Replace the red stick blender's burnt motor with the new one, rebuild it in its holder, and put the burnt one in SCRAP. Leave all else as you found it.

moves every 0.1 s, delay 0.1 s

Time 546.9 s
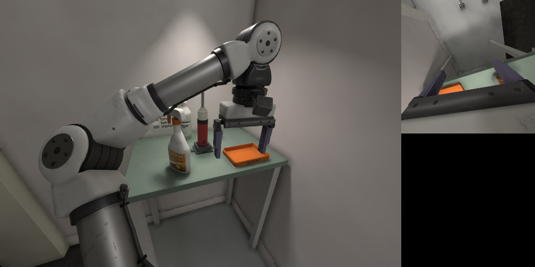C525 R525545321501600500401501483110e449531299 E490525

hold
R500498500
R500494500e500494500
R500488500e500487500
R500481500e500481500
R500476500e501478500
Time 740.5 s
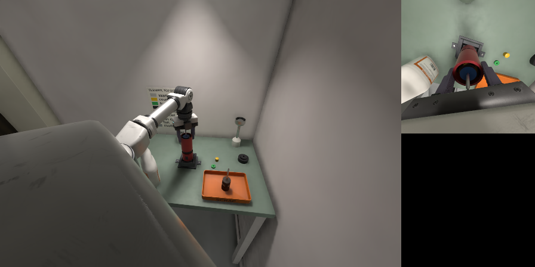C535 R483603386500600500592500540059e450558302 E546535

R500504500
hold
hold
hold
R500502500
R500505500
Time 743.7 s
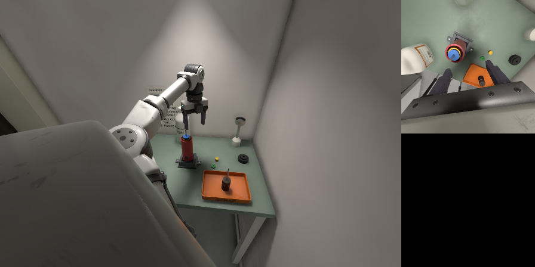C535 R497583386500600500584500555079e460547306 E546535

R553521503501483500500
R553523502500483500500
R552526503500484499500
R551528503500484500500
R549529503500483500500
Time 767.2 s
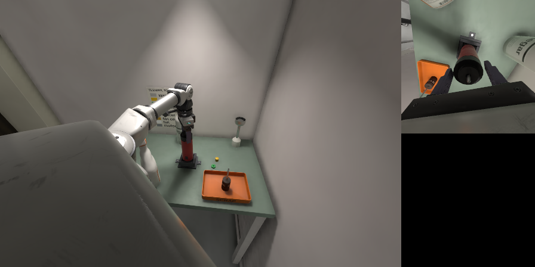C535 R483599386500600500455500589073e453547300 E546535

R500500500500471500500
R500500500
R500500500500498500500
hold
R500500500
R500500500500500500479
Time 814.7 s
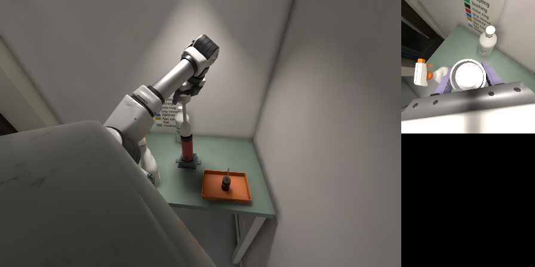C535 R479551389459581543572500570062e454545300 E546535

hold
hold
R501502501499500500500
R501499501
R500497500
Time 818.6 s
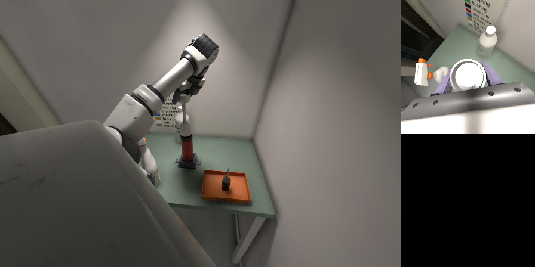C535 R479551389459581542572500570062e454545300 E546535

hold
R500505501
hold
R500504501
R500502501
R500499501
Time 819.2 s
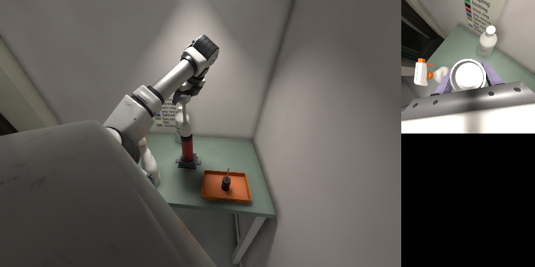C535 R479551389459581542572500570062e454545300 E546535

R501498501
R501497500
R501501499
R500505499
R500506500
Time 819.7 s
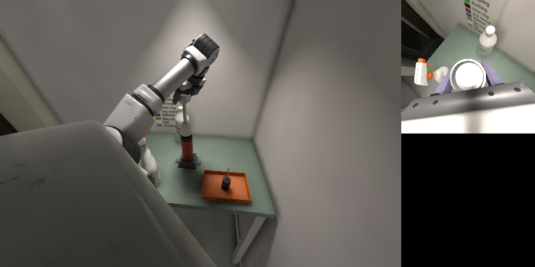C535 R479551389459581542572500570062e454544300 E546535

hold
hold
R499502501
R499499501
R499498501
hold
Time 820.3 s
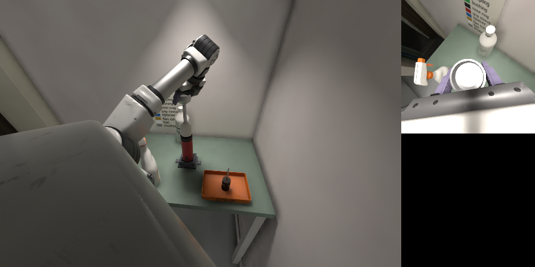C535 R479551389459581542572500570062e454545300 E546535

R500501500
R500505500
R500505500
hold
hold
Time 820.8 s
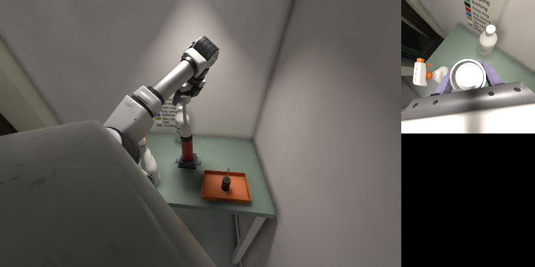C535 R479552389459581542572500570062e454545300 E546535

R500501500
R500502500
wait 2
R501502501500508500500
R502502502499518500500
R503502503499527500500
R504503503499533500500
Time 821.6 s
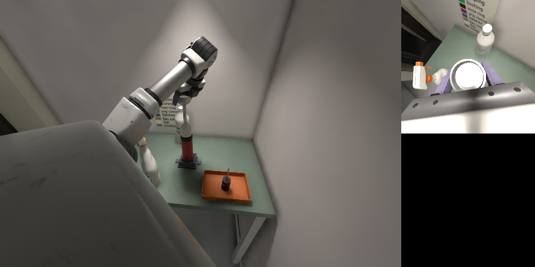C535 R480552389464581547579500561062e452546298 E546535

R505503502499536500500e480524489
R505503501499537500500
R506503501499537500500
R506503501499537500500
R506503500499537500500
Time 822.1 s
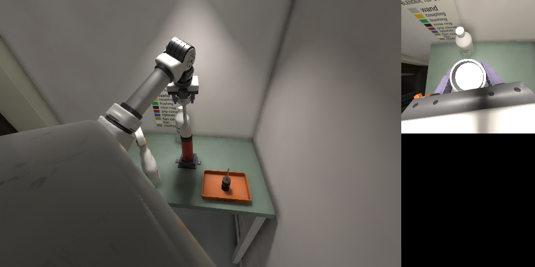C535 R482552390496580559600500506062e443557293 E546535

R506503499498537500500
R506503498499537500500
R505503497499537500500
R505503496499537500500
R504503496499537500500
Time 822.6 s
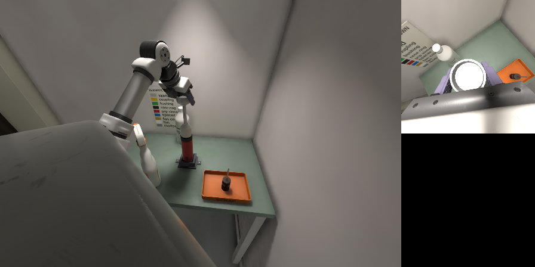C535 R485553389532580550584501445062e442564295 E546535

R504503496499537500500
R503503495498537500500e517483513
R503503494498537500500e518472509
R501502494499536500500e522469511
R500502494499531500500e525474514
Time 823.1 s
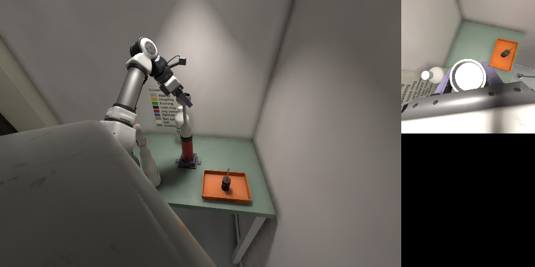C535 R487553387555581521534501406062e450558302 E546535

R500501496499524500500
R500501497499514500500
hold
R499501499
hold
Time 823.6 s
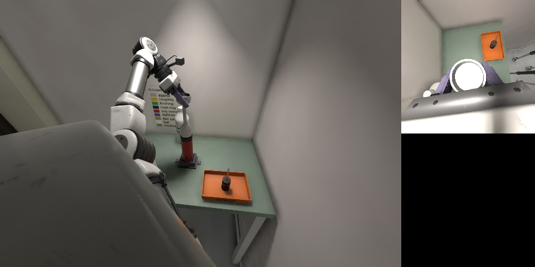C535 R487553385559581501500501400062e459551307 E546535

R500501499499500500519
hold
hold
hold
hold
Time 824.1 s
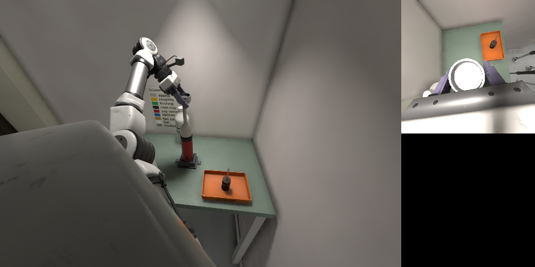C535 R487553385559581501500501400075e459551307 E546535

R500500500
hold
hold
R500500502500490500500
R500501505500479501500
R498501506500463501500
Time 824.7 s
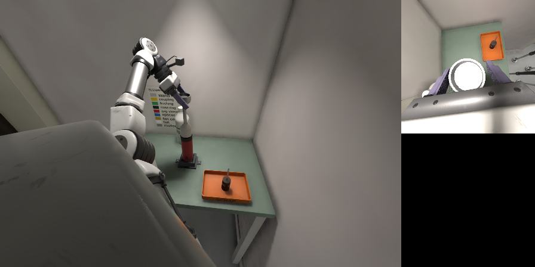C535 R487553385559581503504500400081e457551306 E546535

R497500508500451500500
R495500508501444499500
R494500507501443500500
R493500506501443500500
R492500504501443500500e498476481
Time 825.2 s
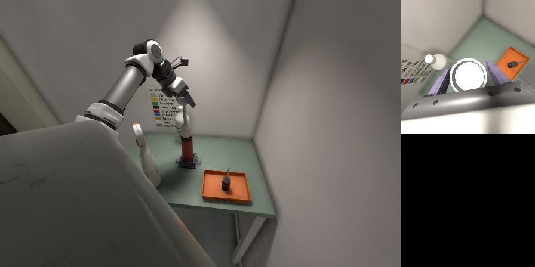C535 R485553389538581544576500435081e441551288 E546535

R491500502501443500500e506487500
R492499501501443500500e514498520
R492498500501443500500e522497529
R492499498501445500500e528495533
R493499496501455500500e527495529
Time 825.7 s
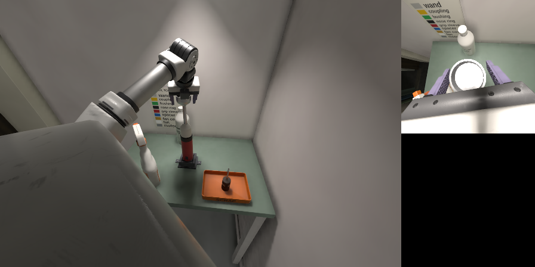C535 R481553390483581556596500528081e445544289 E546535

R496499496500468500500e522497522
R498500498500482500500e513498513
hold
hold
hold
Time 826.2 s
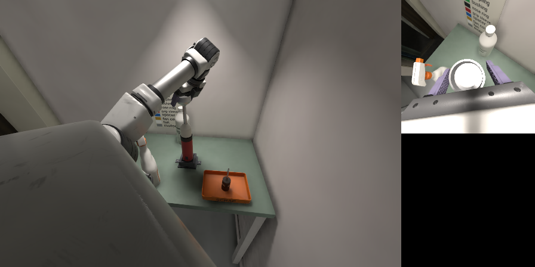C535 R479553389459581542571500570081e454543298 E546535

R500500500499501500473
hold
R500500500500500500500
hold
hold
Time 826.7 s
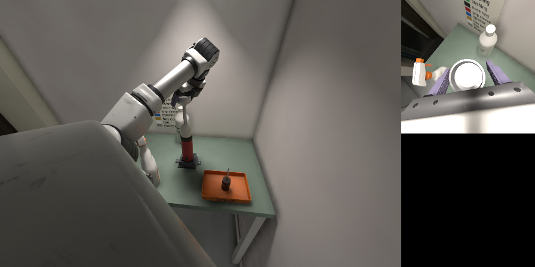C535 R479553389459581542572500570077e454543298 E546535

hold
hold
hold
hold
R500500500500500500490
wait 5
R501500501500508500500
R502501502499518500500
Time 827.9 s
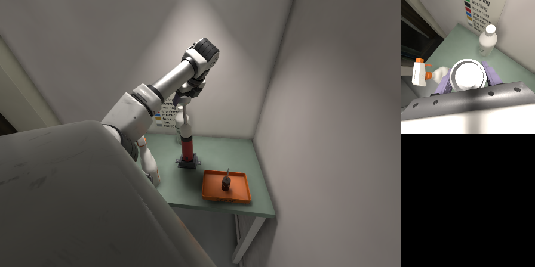C535 R479553389459581542572500569062e454543298 E546535

R503501502499528499500
R505501503499533500500
R506502502499536500500
R506502502499536500500
R506502501499536500500
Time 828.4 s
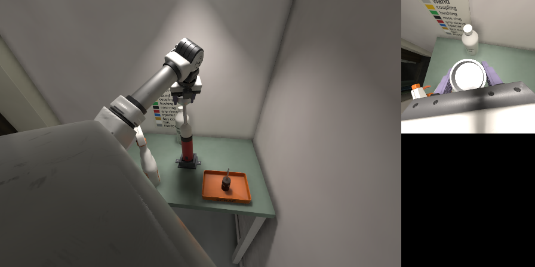C535 R482553390486580558597500524062e445549293 E546535

R506502501499536500500
R506502500499537500500
R506502499499537500500
R506502498499536500500
R506503498499536500500
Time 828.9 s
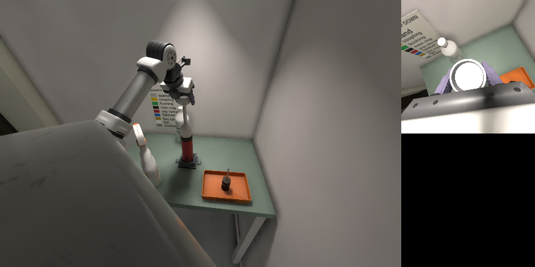C535 R484553390523580555592500461062e441560292 E546535

R505502497499537500500
R505502496499537500500
R504502496499536501500
R504503495499536501500
R503503495499537501500e522481516
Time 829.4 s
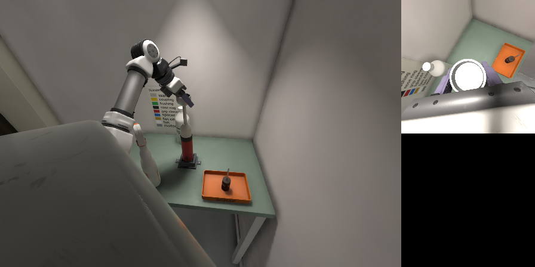C535 R486553388551581531551500414062e446563299 E546535

R502503495499536500500e524472514
R501502495499530500500e524473512
R501502496499523501500
R500502498499513501500
hold
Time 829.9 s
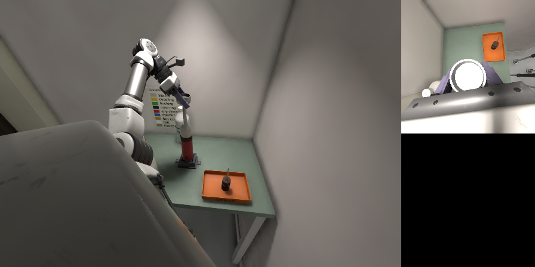C535 R487553386559581502502501400062e457552306 E546535

hold
R500501500499500501500
hold
hold
R500501500499500501519
hold
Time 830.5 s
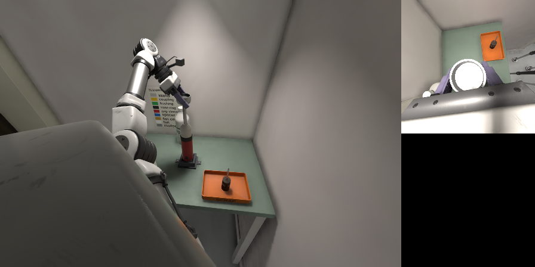C535 R487553386559580500500501400062e459552308 E546535

hold
hold
R500500499500500500500
hold
R500500500
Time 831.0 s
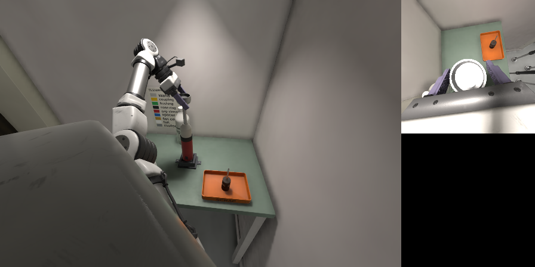C535 R487554385559581500500500400081e459551308 E546535

hold
hold
hold
R500500502500490500500
R499501504500478500500
R497501506500463500500
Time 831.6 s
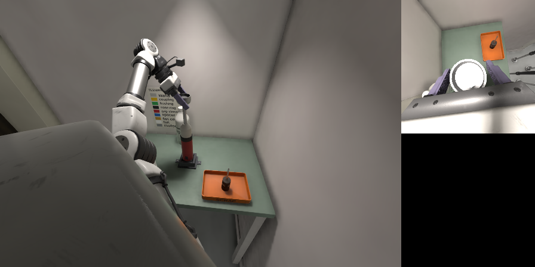C535 R487554386559581502504500400081e458552307 E546535

R497500507500452500500
R496500508501445500500
R494500507501443500500
R492499506501442500500
R492500504500442500500e498473478
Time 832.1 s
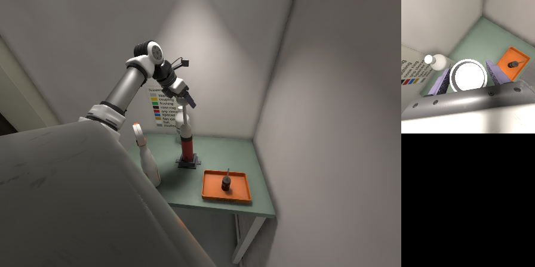C535 R486554390538581544576501435081e441552289 E546535

R492500502500443500500e507481497
R491499501501443500500e514493516
R491498500501443500500e521498528
R492498498501445500500e528496533
R494498496501455500500e527496529
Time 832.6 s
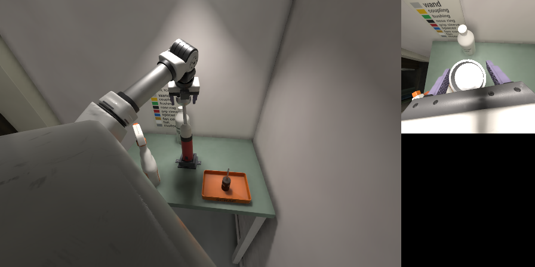C535 R481554391483581556596500528081e445544289 E546535

R496499496501468500500e521498522
R498500498500483500500
R499500499
hold
hold
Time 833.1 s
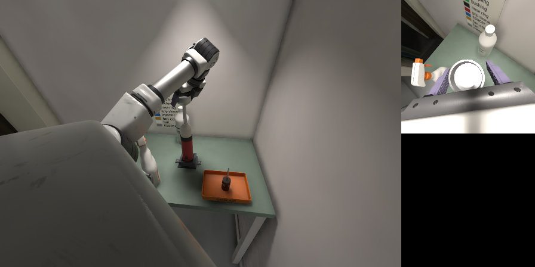C535 R480553389459581542572500570081e454543298 E546535

R500500500500500500473
hold
hold
hold
hold
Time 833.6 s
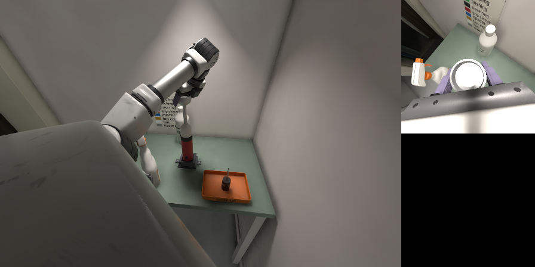C535 R479553389459581542572500570062e454543298 E546535

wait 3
R501501501499508500500
R502501502499518500500
R503502503499527500500
R505502503499533500500
R506502503499536500500
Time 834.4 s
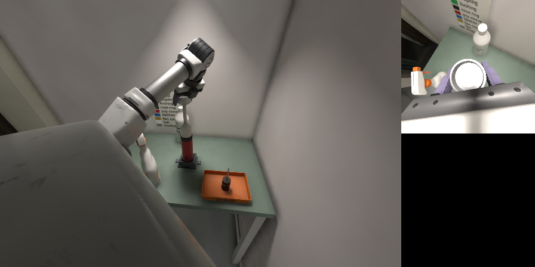C535 R480553390469581550585500553062e450545295 E546535

R506502502499537500500
R506502501499537500500
R506503501499537500500
R506503500499537500500
R506503500499537500500
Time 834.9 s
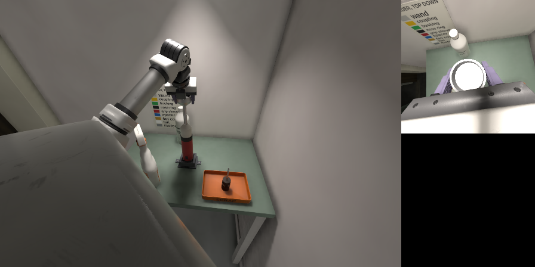C535 R483553391505581559600500493062e442556291 E546535

R506503499499536501500
R506503498499536501500
R506503497500537500500
R505502497500538500500
R505502497500538500500
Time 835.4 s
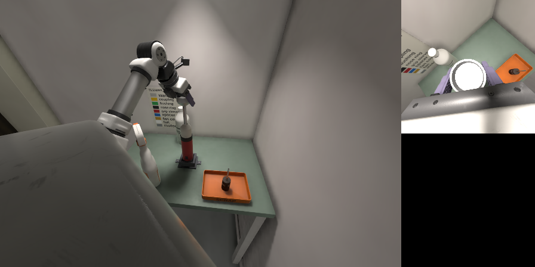C535 R486553389538581545576500435062e443562295 E546535

R504503496500537500500
R503503495500537500500e521482518
R502503494500538501500e524471515
R501502495500534501500e527471515
R500501495500529500500
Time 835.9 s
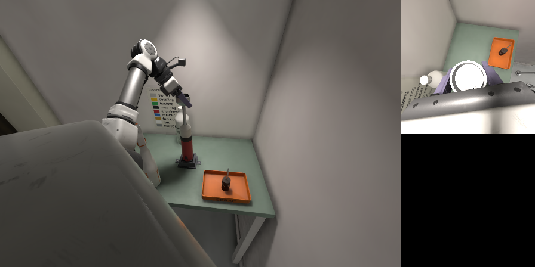C535 R487554387557581515526500404063e452557303 E546535

R501501497500518500500
R500501498501509501490
hold
R500501499
hold
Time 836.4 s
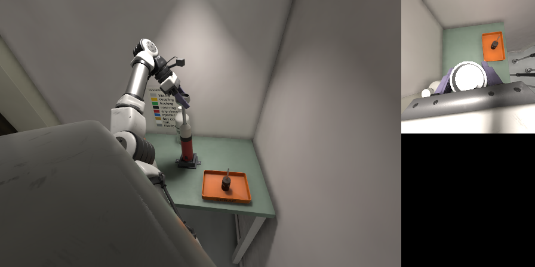C535 R487554386559581502504500400061e458552307 E546535

hold
R500501499500505500520
hold
hold
hold
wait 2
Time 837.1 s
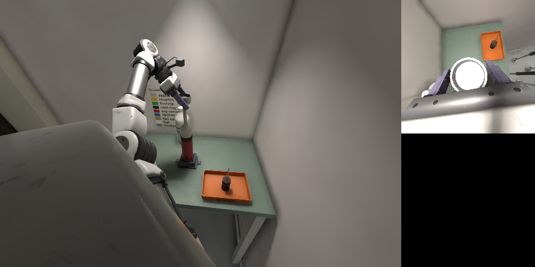C535 R487554386559581500501500400081e459552308 E546535

hold
hold
R489498500500494500529
R478496499500487500500
R470494496500482500500
R469493492500481500500
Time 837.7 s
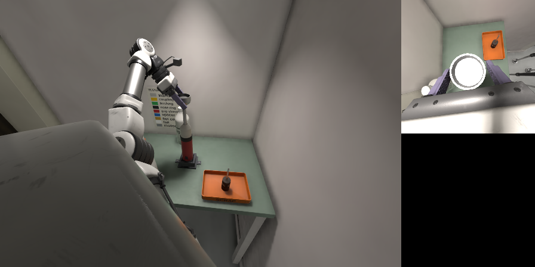C535 R483553386559581505508500400081e457552305 E546535

R470493488500481500500
R471493485500481500500
R473494481500481500500
R475494477500481500500
R480495477500484500500
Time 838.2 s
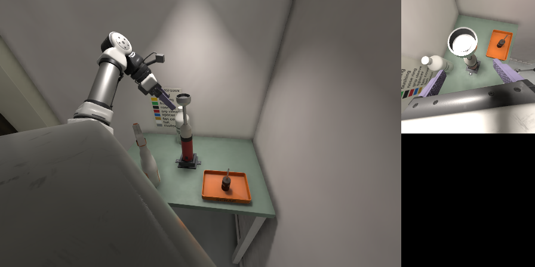C535 R468550379554581524540500408110e443553291 E546535

R485495480500487500500
R492498488500492500500
hold
hold
hold
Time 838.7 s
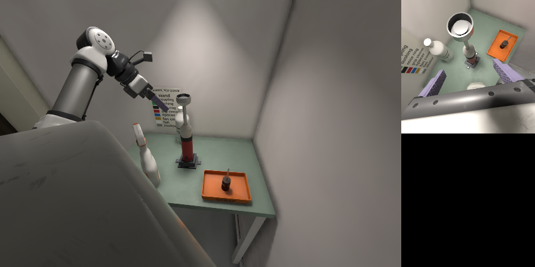C535 R462548371548581534558500418110e435555279 E546535

hold
hold
hold
hold
hold
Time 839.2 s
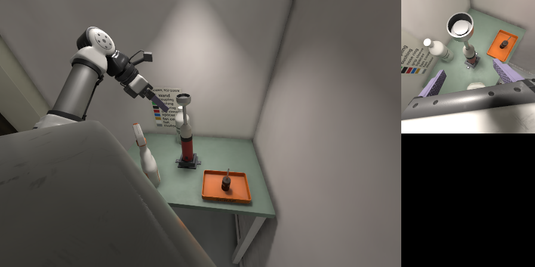C535 R462548372548581534557500418110e435554279 E546535

hold
hold
hold
hold
hold
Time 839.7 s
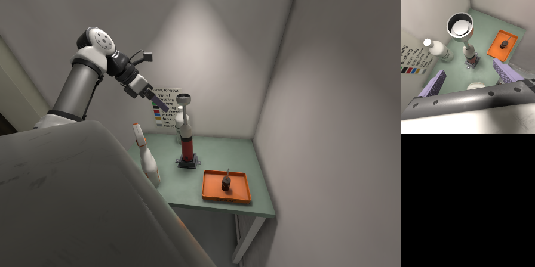C535 R462548372548581534557500418110e435554279 E546535

done
